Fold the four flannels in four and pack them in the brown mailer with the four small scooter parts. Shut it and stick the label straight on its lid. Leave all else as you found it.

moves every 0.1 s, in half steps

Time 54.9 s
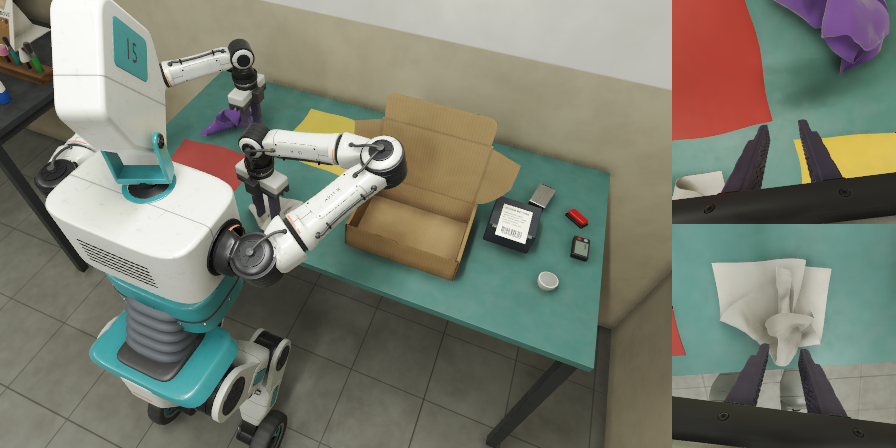C550 R456738452500600500579500439040e524659423 L437734534500600500539500592040e368675505

R509502506500538500500 L502500492
R511502507500538500500 L503502486e500492500
R513500507500538500500 L505502481
R515500508500536500500 L506502473
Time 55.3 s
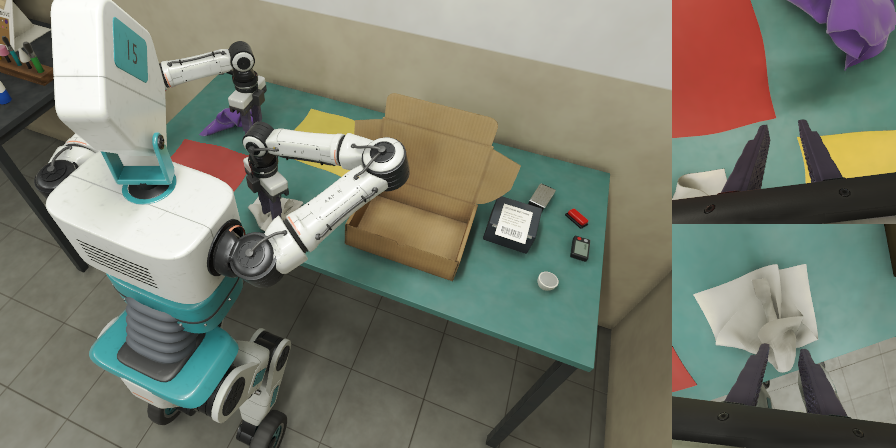C550 R458738454500600500558500419040e525659421 L438734531500600500539500592040e368674505

R516500510500536500500 L506504466
R518502512500538500500e507492489 L507506461
R518502512500538500500 L509506455
R520502511502536500500 L510506449
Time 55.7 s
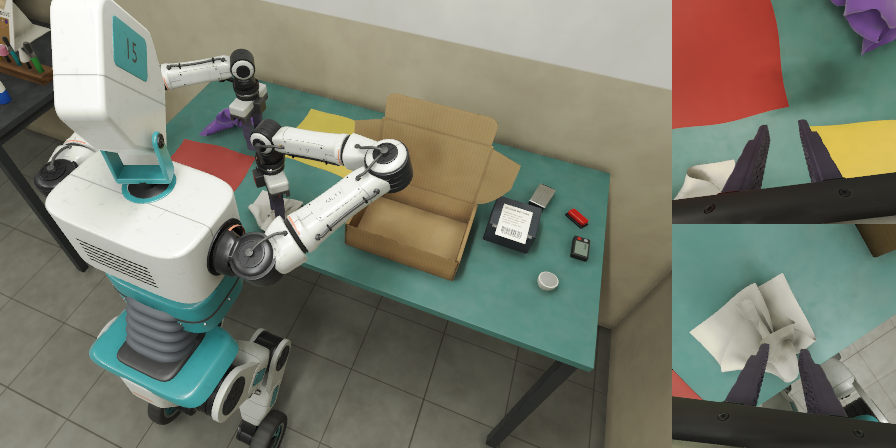C550 R462738456500600499533500406040e526658419 L440735522500600501539499592040e366674505

R522502511500536500500 L511508445
R525502514500538500500 L512508441
R525502516500538498500 L513508437
R525504516500536498500 L514508433
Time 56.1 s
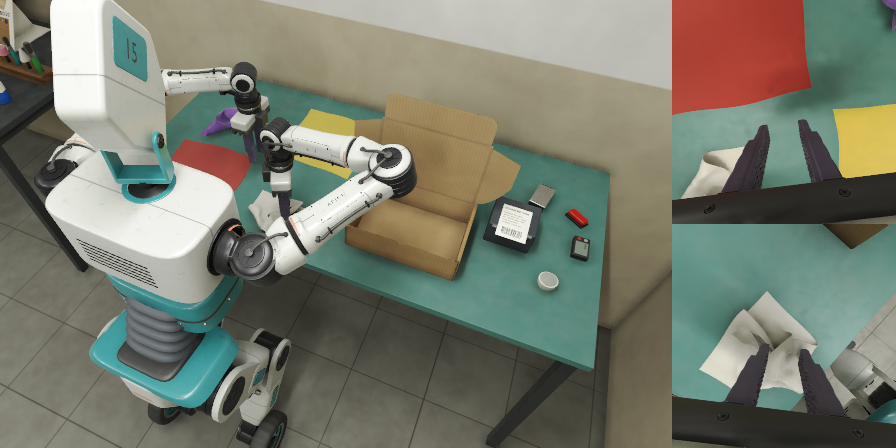C550 R467739459500600500505500400040e528659417 L442737510500600501539499592040e367675505

R527504517500536500500 L515508430
R529504515500538500500 L515508428
R529504515500538500500e505498489 L516508426
R529506517500536500500e505496489 L516510424
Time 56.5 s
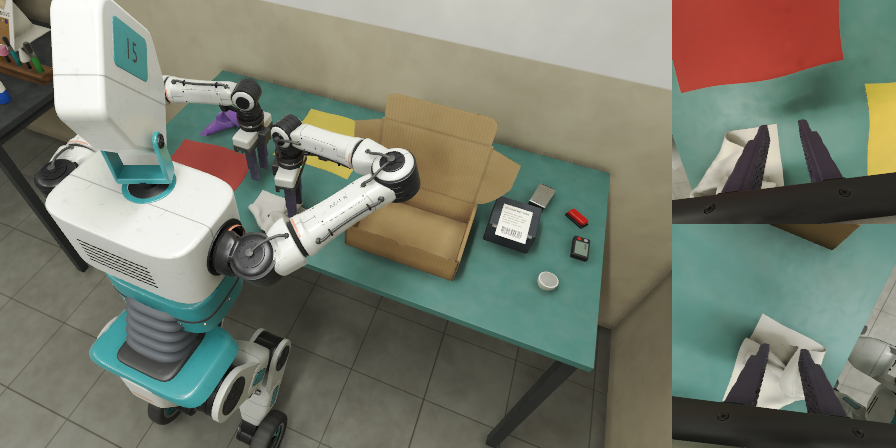C550 R473740463500600499477499403040e529659415 L445739494500600501539499592040e371676504

R528504519502534500500 L515510428
R520502511500522498500 L509506455
hold
R500500500500500500500
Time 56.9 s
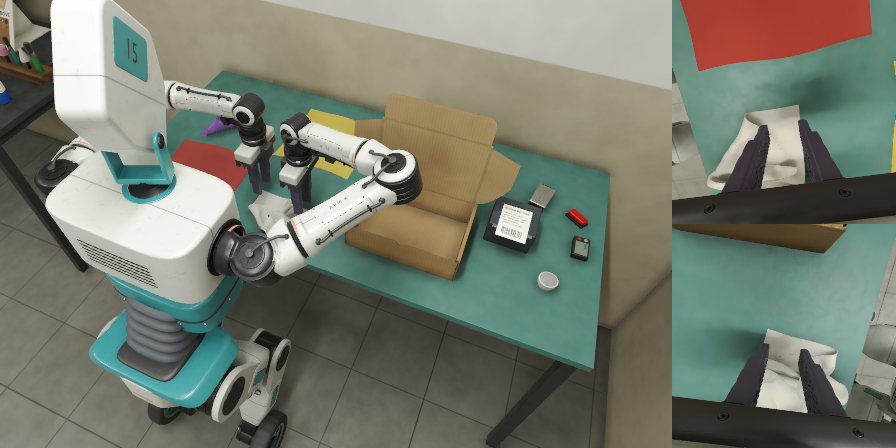C550 R477740465500600500460500408040e530659413 L448740484500600501539499592040e375677503

hold
hold
R499516504500504500500 L500516502e500500500
R499530506500508500500 L498530501
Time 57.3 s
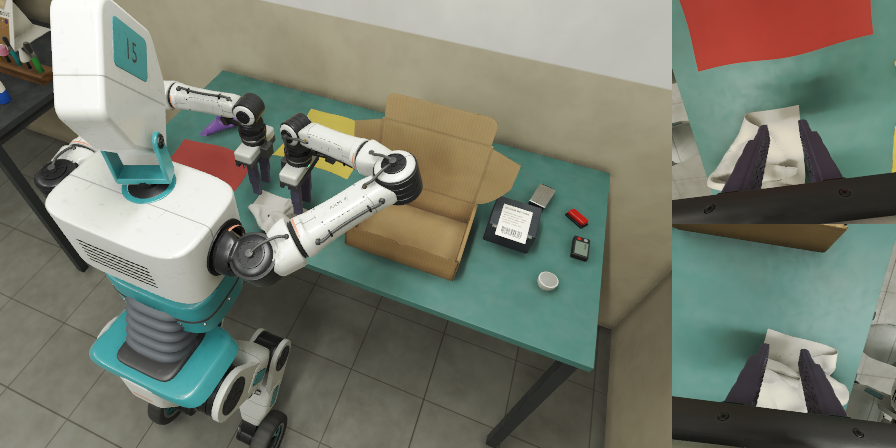C550 R477741465500600500460500409040e530660414 L447741484500600500539500592040e375677504

R501534506500510500500 L498532501
R501528504500510500500 L498530501
R501524504500510500500 L498526501
R501522504500508500500 L498522500
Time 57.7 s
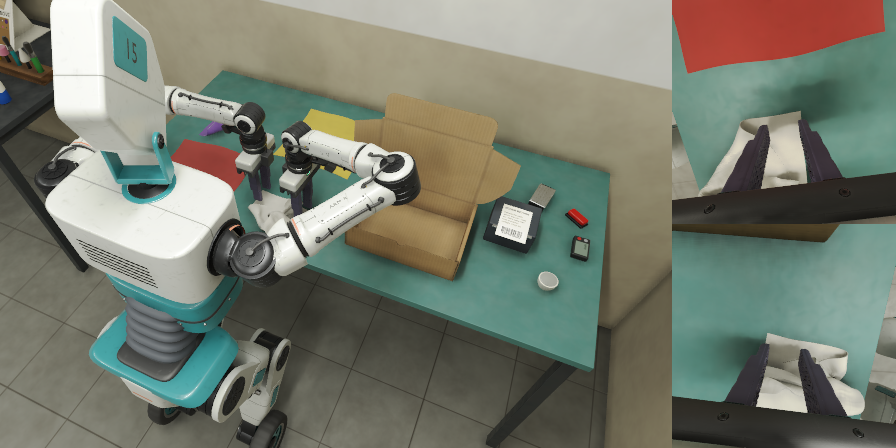C550 R477748466500600500453500412040e530663416 L447748484500600500539500592040e374680504

R502518500 L500518500
R500516500502502500500 L500514500
R500514500 L500512500
R500510500 L500512500
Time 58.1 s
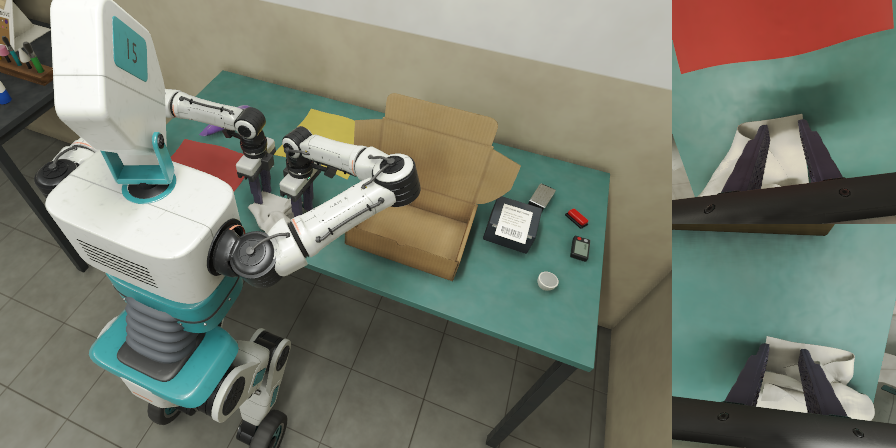C550 R477752467500600500451500413040e530664416 L447751484500600500539500592040e374682504

R500508500 L500510500
R500506500 L500506500
hold
R500504500498500500491 L500504500500500500493
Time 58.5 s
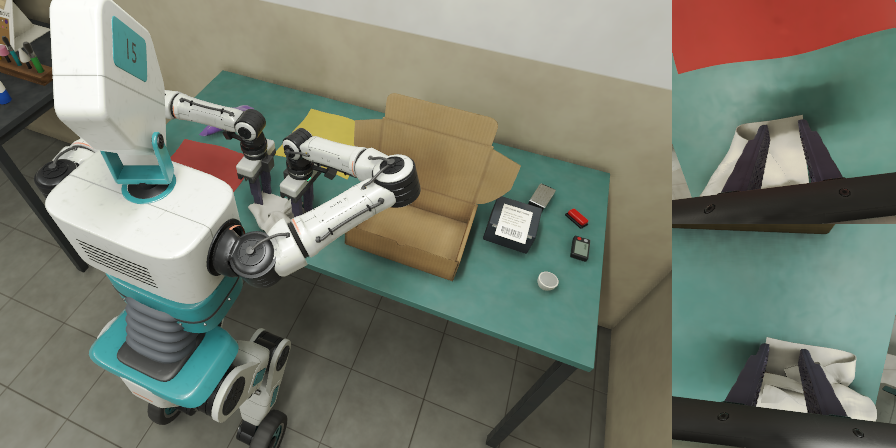C550 R477752467500600500451500413040e530665416 L447752484500600500539500592040e374683504

hold
hold
hold
R500504500500500498496 L500504500500500500494
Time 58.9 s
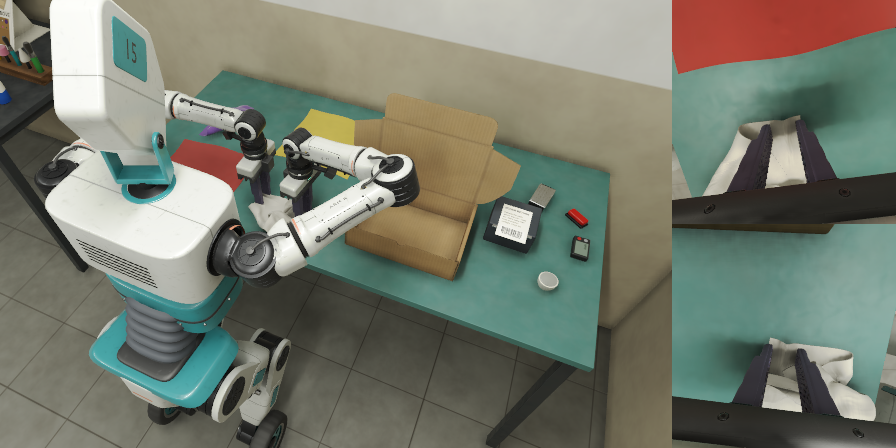C550 R477752467500600500451499413031e530665417 L447752484500600500539500592033e374683504

hold
hold
R502504500500500500493 L500504502500500500494
hold
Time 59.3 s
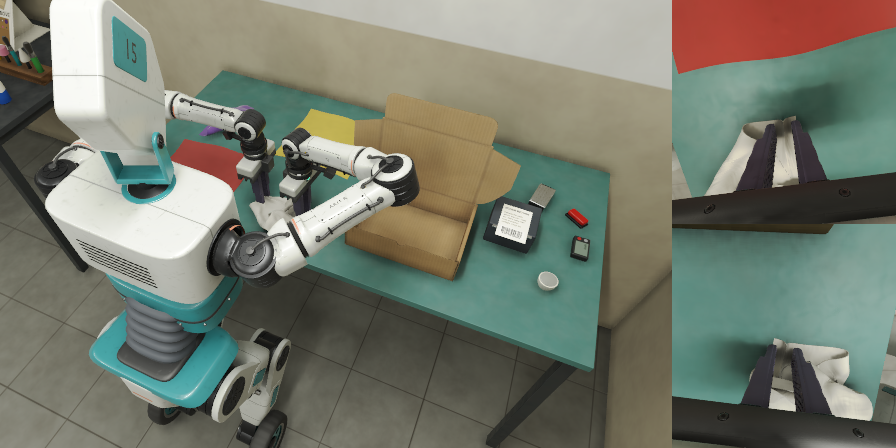C550 R477752467500600500451500413021e530665417 L447752484500600500539500592021e374683504

hold
R500504500500500500495 L500504500500500500495
hold
R502504500500500500494 L500504502500500502494
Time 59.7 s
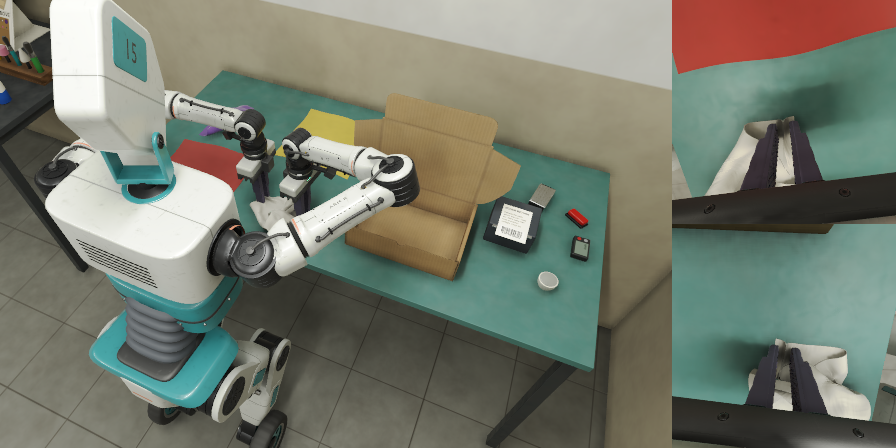C550 R477752467500600500451500413016e530665417 L447752484500600500539500592016e374683504

hold
L500504500500500500500
hold
R500504500500500498496 L500504500500500500496
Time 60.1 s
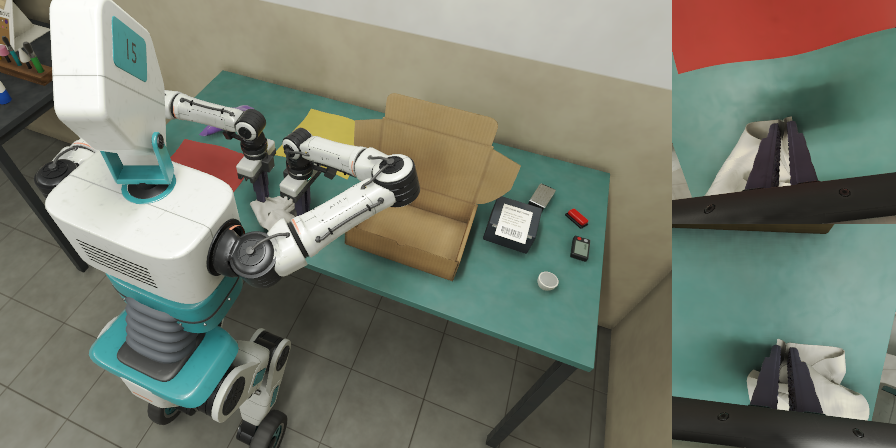C550 R477752467500600500451500413010e530665417 L447752484500600500539500592011e374683504

hold
R500504500500500500504 L500504500500500500503
hold
R500504500500500500495 L500504500500500500495
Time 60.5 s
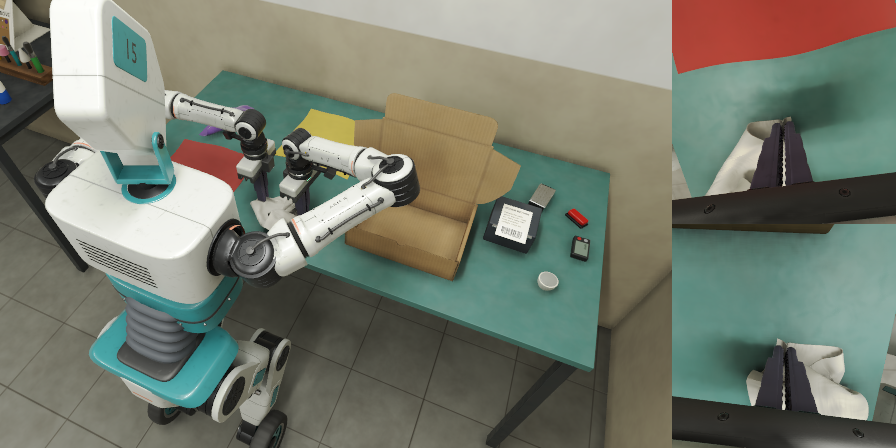C550 R477752467500600500451500413004e530665417 L447752484500600500539500592005e374683504

hold
hold
R500504498
hold
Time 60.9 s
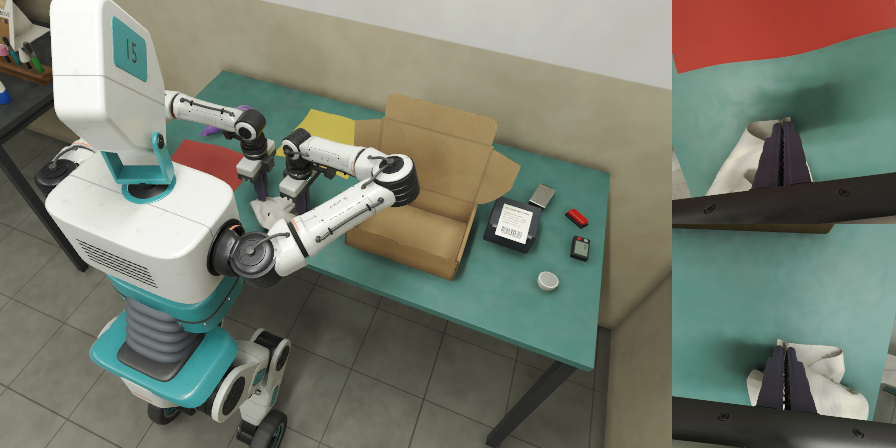C550 R477752467500600500451500413002e530665417 L447752484500600500539500592003e374683504

hold
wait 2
R508498500498496500500 L491498504
R515490499498494500500 L482490506
R518484502500494500500 L480484507
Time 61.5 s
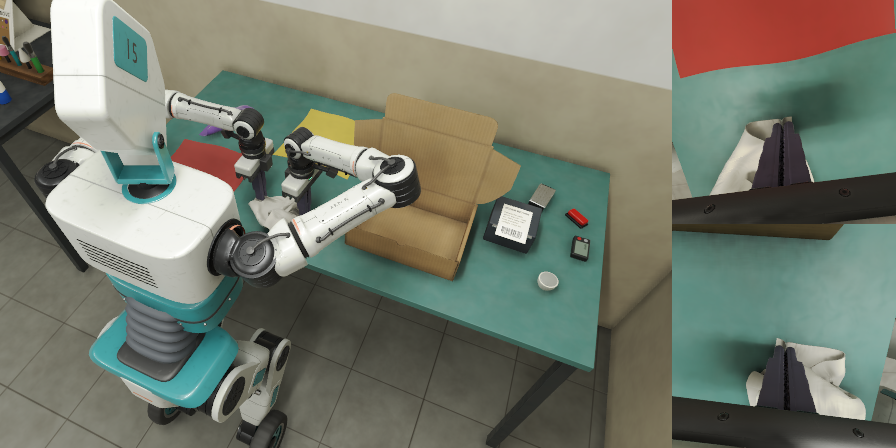C550 R479752467500600500453500412002e530665416 L445752485500600500539500592003e372682504

R516478502500492500500 L483478504
R516476504500492500500 L485476505
R514474503500492500500 L484474506
R514472503500492500500 L486472505
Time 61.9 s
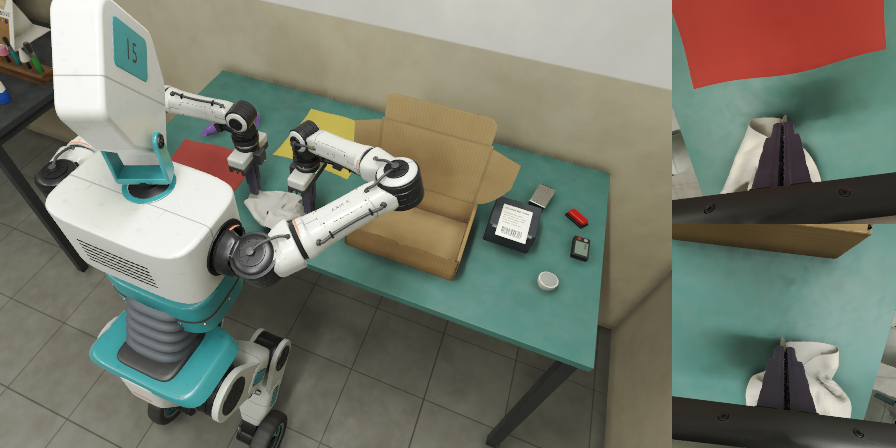C550 R482746467500600500458500409002e531663413 L441746486500600500539500592003e369680505

R513470505500494500500 L489470504
R511466505500496500500e498482491 L493466504
R511462505 L495460505
R511454505 L497454505e499470498
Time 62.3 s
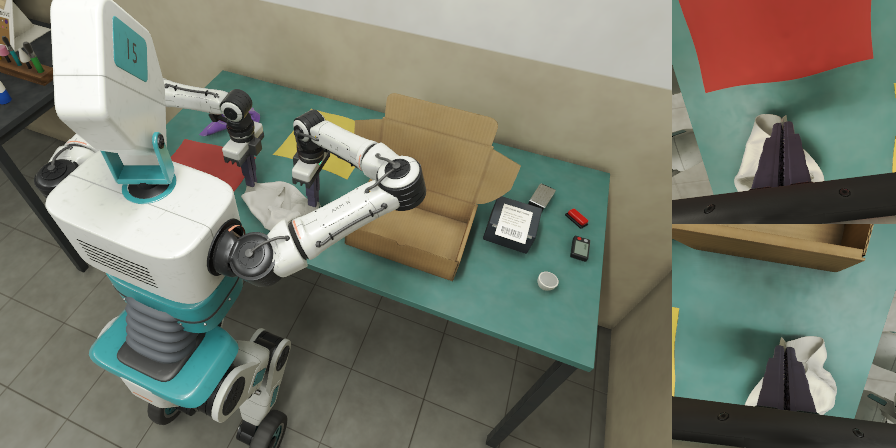C550 R485739468500600500461500408002e531660410 L440739487500600500539500592003e367676505

R509450504 L498450510
R509446504 L498446510
R509442504 L499442512
R509440506 L501440513
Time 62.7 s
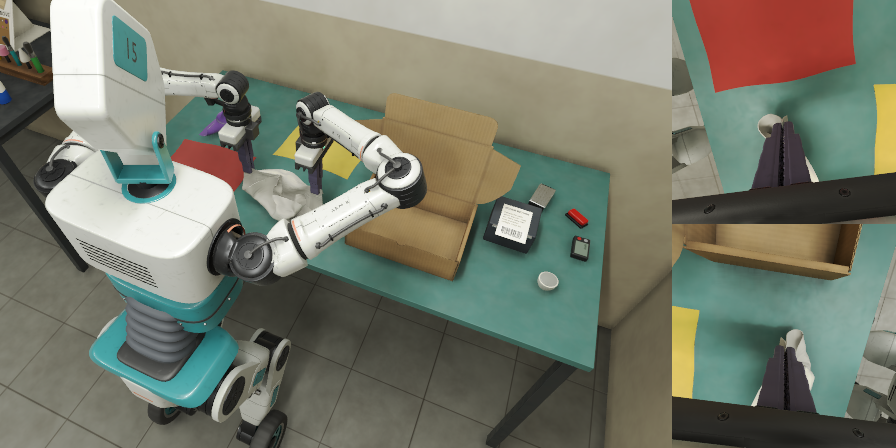C550 R487727469500600500461500408002e531656408 L439727489500600500539500592003e366670505

R508442508 L501442513
R506446508 L499446512
R504450509 L501450515e502470492
R505454512e487476503 L501454515e498460489
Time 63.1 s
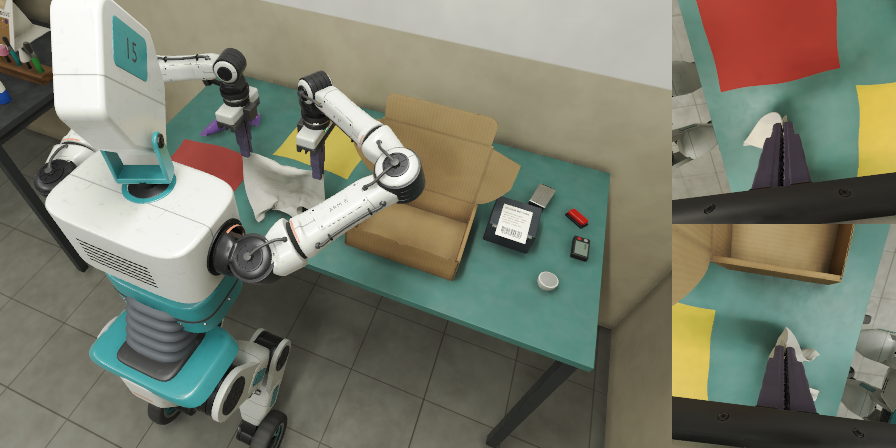C550 R488715471500600500461500408002e529652408 L439715492500600500539500592003e367664503

R505456514 L500456516e499456487
R503458515 L502456517e500466490
R504460517 L502460519e504474491
R504460519 L502462519e503472488
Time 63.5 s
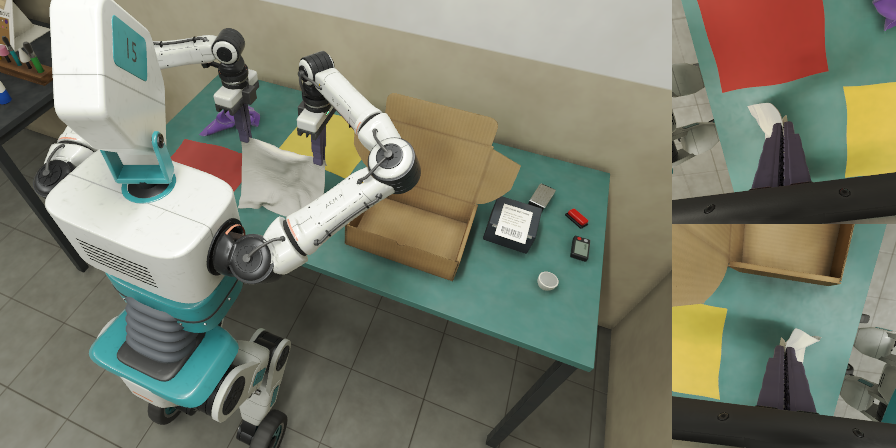C550 R489705474500600500461500408002e526648410 L439705496500600500539500592003e367656501

R503462521 L501462521e501466486
R503462521 L503462523e503470486
R505464524 L505464524e507480489
R504466526 L505466524e507478487
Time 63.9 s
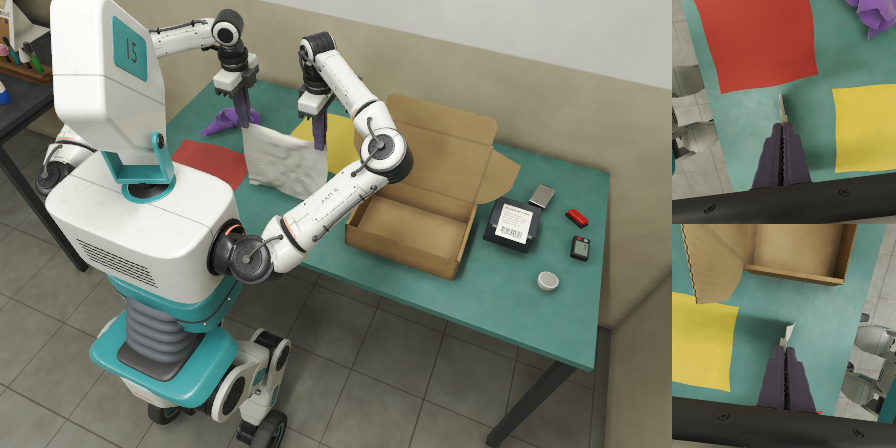C550 R490697479500600500461500408002e523645413 L440697501500600500539500592003e368650498

R500470525 L505468524e508470483
R501480515 L503480515e503480488
hold
L500500500
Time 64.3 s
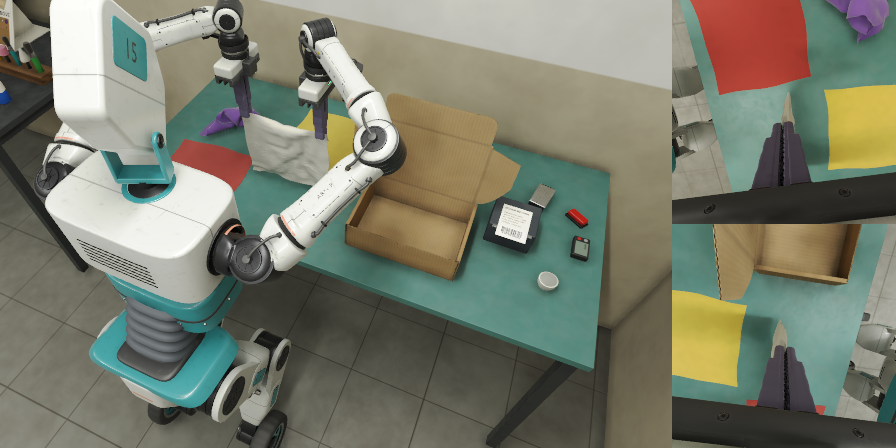C550 R490692483500600500461500408002e520643416 L441693504500600500539500592003e369646496

hold
hold
hold
hold
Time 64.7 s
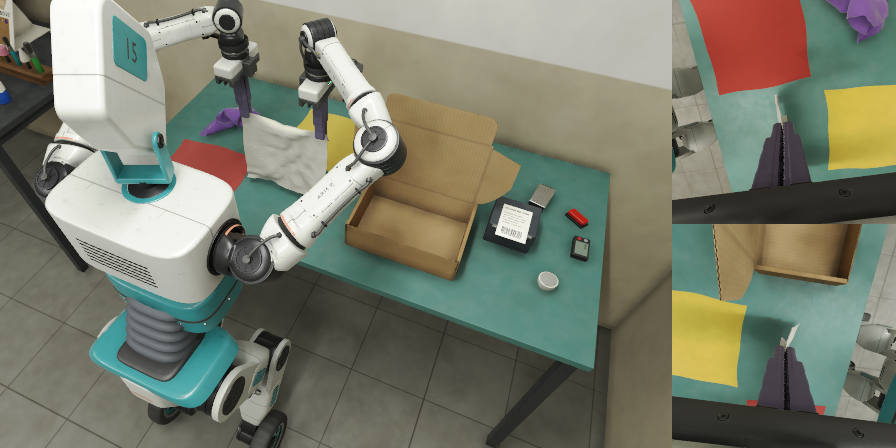C550 R490693483500600500461500408002e520643416 L441693504500600500539500592003e369646496

hold
hold
hold
hold
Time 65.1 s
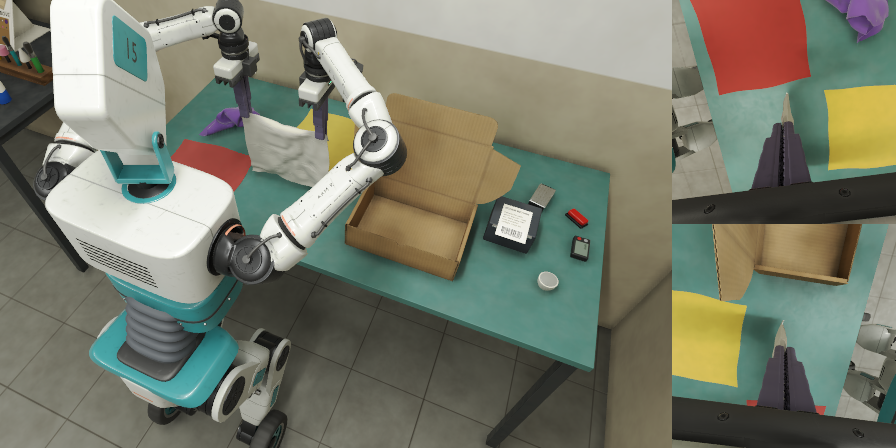C550 R490693483500600500461500408002e520643416 L441693504500600500539500592003e369646496

hold
hold
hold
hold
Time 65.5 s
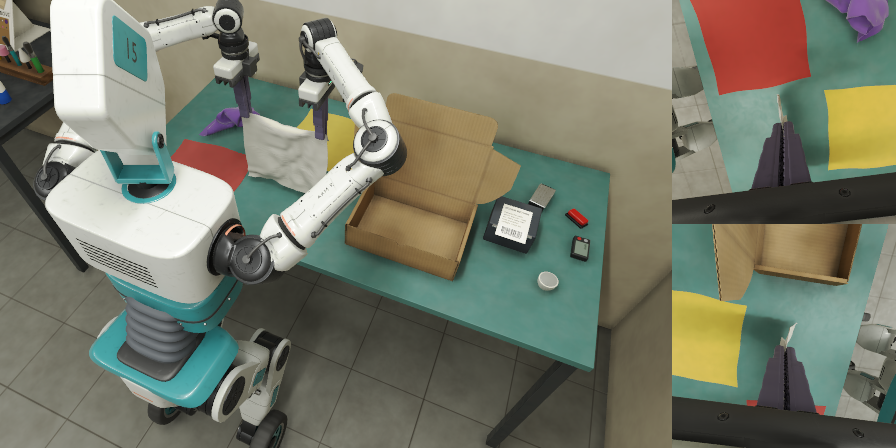C550 R490693483500600500461500408002e520643416 L441693504500600500539500592003e369646496

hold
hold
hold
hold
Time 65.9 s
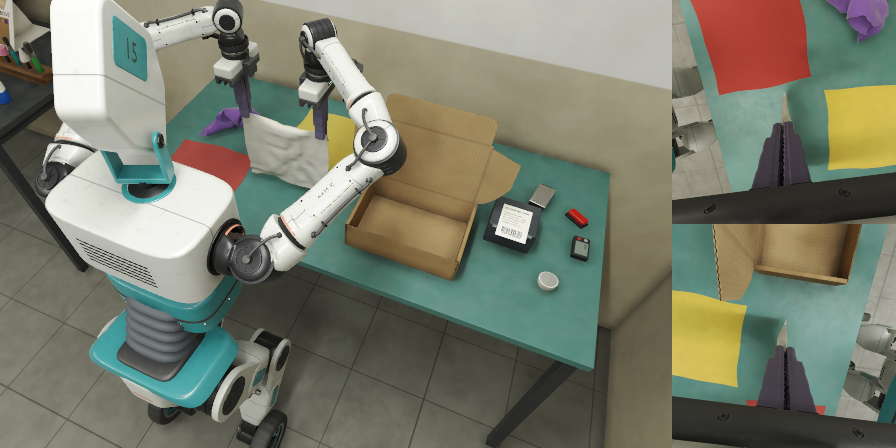C550 R490693483500600500461500408002e520643416 L441693504500600500539500592003e369646496

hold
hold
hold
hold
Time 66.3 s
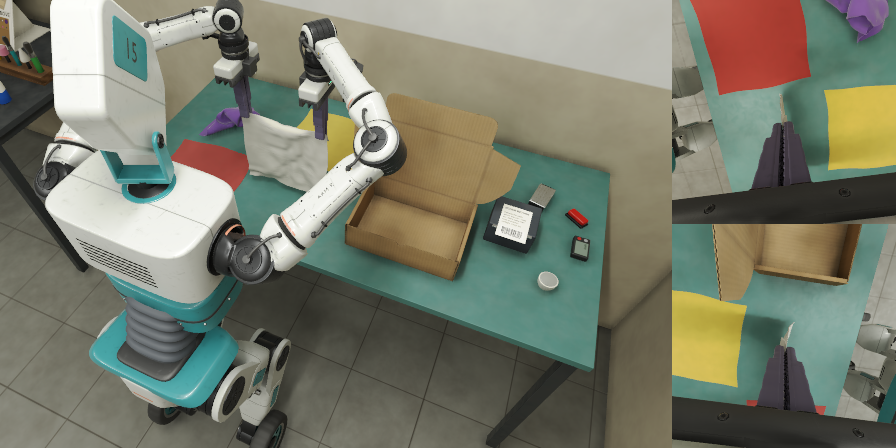C550 R490693483500600500461500408002e520643416 L441693504500600500539500592003e369646496

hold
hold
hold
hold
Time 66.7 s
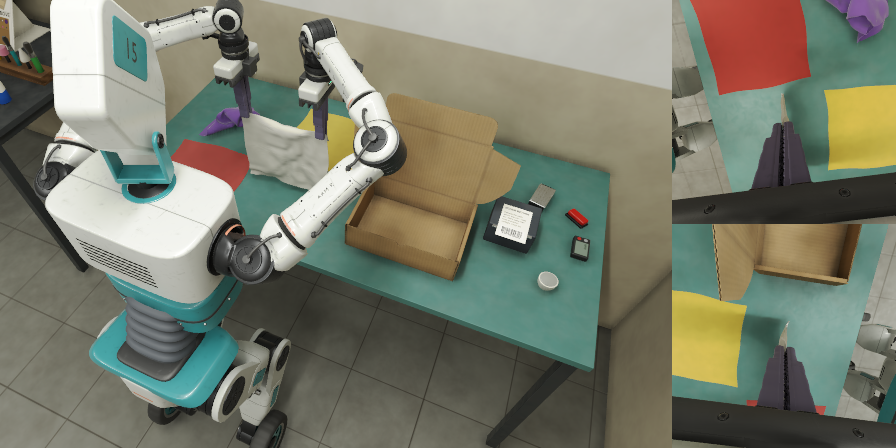C550 R490693483500600500461500408002e520643416 L441693504500600500539500592003e369646496

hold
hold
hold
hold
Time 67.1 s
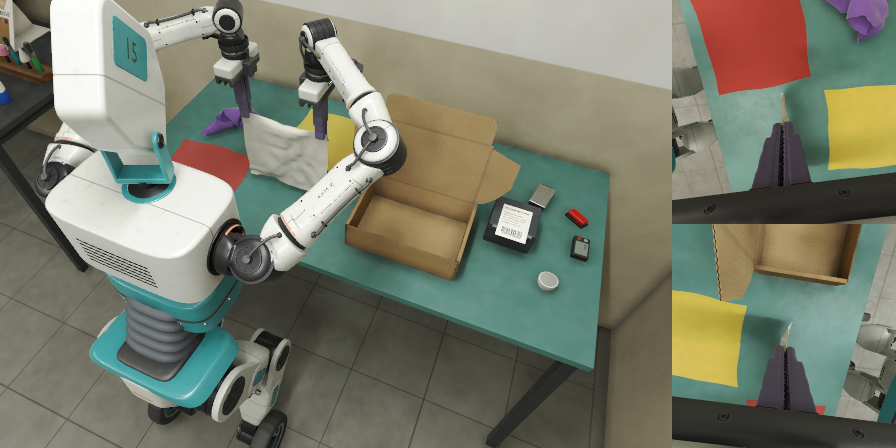C550 R490693483500600500461500408002e520643416 L441693504500600500539500592003e369646496

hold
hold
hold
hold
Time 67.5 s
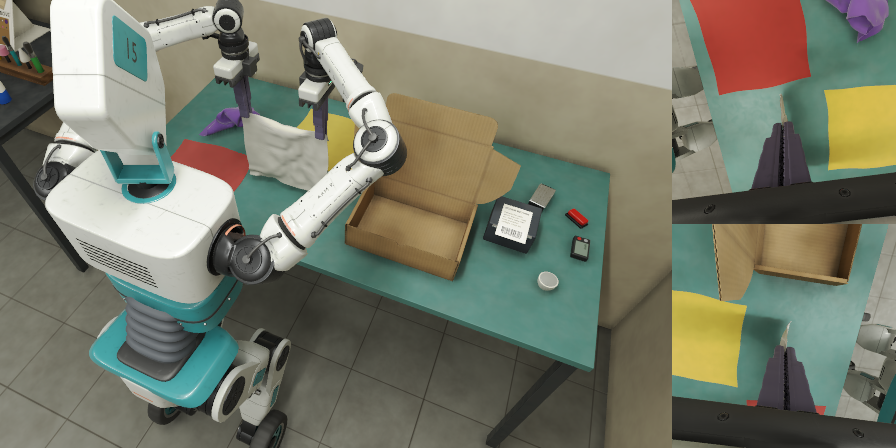C550 R490693483500600500461500408002e520643416 L441693504500600500539500592003e369646496

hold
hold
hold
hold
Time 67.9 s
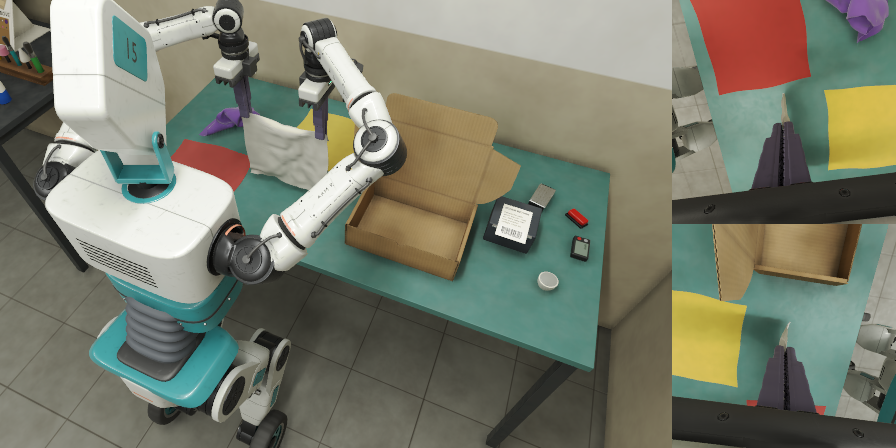C550 R490693483500600500461500408002e520643416 L441693504500600500539500592003e369646496

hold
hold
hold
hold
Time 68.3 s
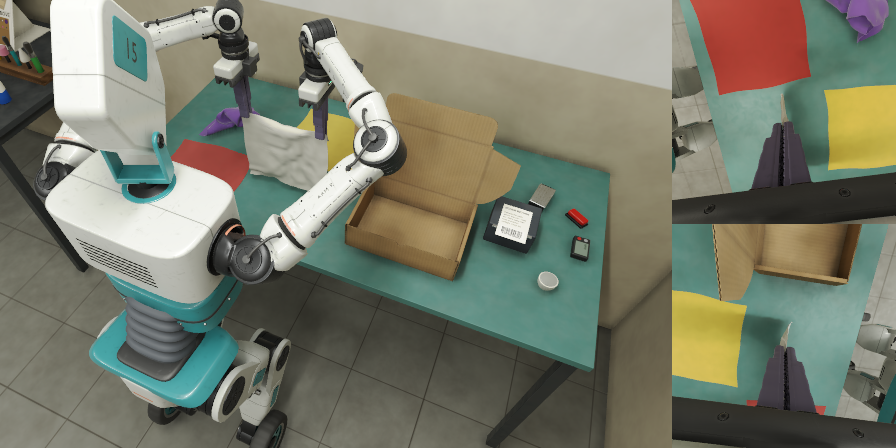C550 R490693483500600500461500408002e520643416 L441693504500600500539500592003e369646496

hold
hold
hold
R500514500 L500514500
R500530498 L498530500
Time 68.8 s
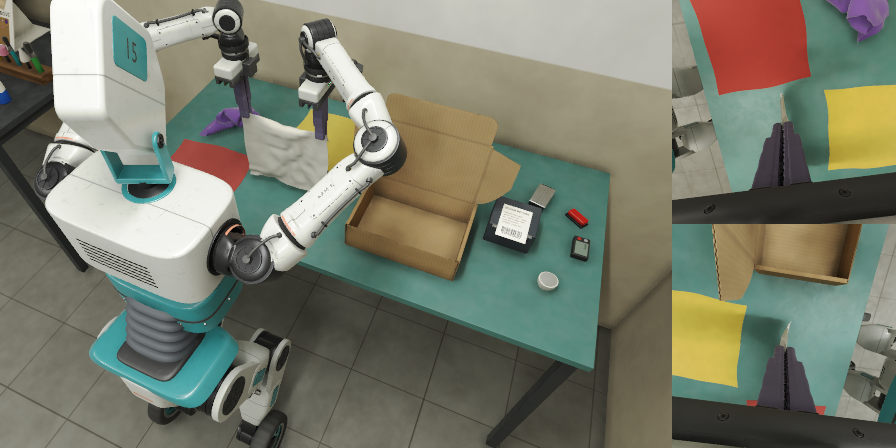C550 R490694483500600500461500408002e520643416 L441694504500600500539500592003e369647496

R500534498 L498534500
R499530496 L497530497
R498528493 L498528493
R498526493 L496526493
